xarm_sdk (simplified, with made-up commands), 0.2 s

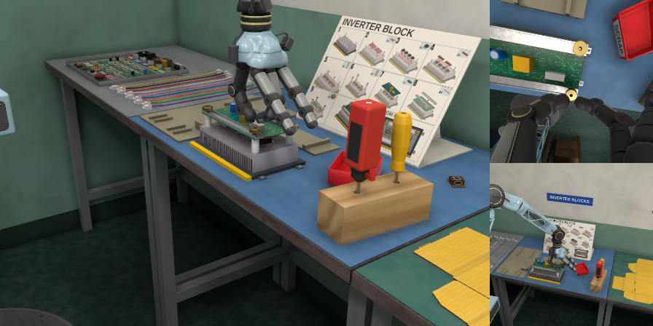R 575 -359 119, 0 0 -100, 3 -100 0, 8, tips 0 -15 167, 30 126 156, 0 16 165, -30 128 154. Base. Camera -87 -1140 457, 58 71 -40, 78 -63 0
arm.set_servo_cartesian([574.9, -359.1, 119.1, 179.9, 0.1, 1.7])
arm.set_gripper_position(42)
arm.move_thumb(0.0, -15.2, 167.1)
arm.move_index(30.3, 125.5, 155.9)
arm.move_middle(0.0, 15.7, 164.8)
arm.move_ring(-30.3, 127.6, 154.2)
base.move(0.0, 0.0, 0.0)

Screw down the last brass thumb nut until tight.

arm.set_servo_cartesian([573.5, -359.2, 119.1, 180.3, 0.4, 12.2])
arm.set_gripper_position(1)
arm.move_thumb(0.0, -9.2, 166.2)
arm.move_index(30.3, 125.2, 156.2)
arm.move_middle(0.0, 13.7, 165.8)
arm.move_ring(-30.3, 128.7, 153.1)
